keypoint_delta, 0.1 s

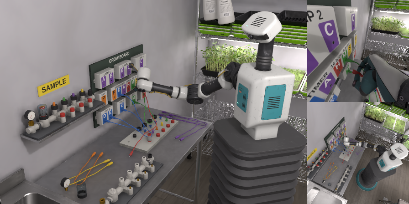R -97 746 1869, -46 84 28, 53 0 85, 0, tips 19 35 106, 19 56 108, 7 45 63, -10 44 55, -22 42 51. Base. Camera 975, 0 40 92, 100 0 0

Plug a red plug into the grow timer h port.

R487511505499500502499500502t502524484i505478482m500500500r500500500l500500500 B500500500
